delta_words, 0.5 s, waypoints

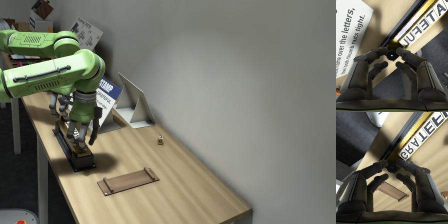R -179 514 764, 0 100 0, 27 0 96, 18, tips 18 -17 146, 18 17 146, -18 17 146, -18 -17 146. L -291 515 929, 0 100 0, -27 0 -96, 17, tips 18 16 147, 18 -17 146, -18 -17 147, -18 17 147. Base. Camera 600, 8 43 90, 98 -18 0

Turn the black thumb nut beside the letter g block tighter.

R right 1 up 1 ccw 66 open 1t500499500i500500500m500500500r500500500 L right 0 ccw 66 close 1i500500500m500500500r500500500 B500500500
